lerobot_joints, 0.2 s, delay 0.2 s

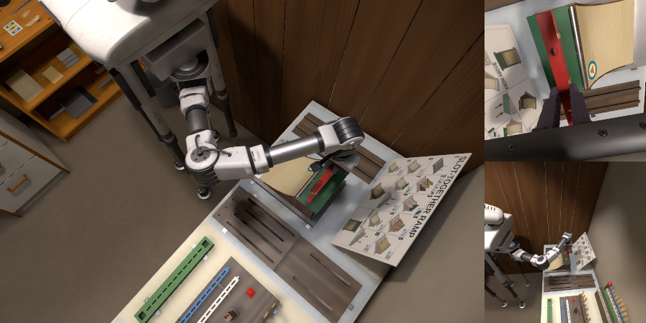R joints 36 105 -84 97 -74 94 -34, 740 127 213, 0 0 -100, -99 -11 0, 15. Torso joints 646. Base. Camera 871 -258 1106, -35 20 -91, 67 74 -9
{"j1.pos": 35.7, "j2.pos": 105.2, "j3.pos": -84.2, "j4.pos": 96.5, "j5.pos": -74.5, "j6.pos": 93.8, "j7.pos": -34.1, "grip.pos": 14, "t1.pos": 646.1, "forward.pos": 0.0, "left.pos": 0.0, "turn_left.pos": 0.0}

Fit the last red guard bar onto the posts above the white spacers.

{"j1.pos": 37.7, "j2.pos": 103.6, "j3.pos": -85.6, "j4.pos": 97.8, "j5.pos": -76.2, "j6.pos": 92.5, "j7.pos": -35.4, "grip.pos": 9, "t1.pos": 646.1, "forward.pos": -0.1, "left.pos": 0.0, "turn_left.pos": 0.0}
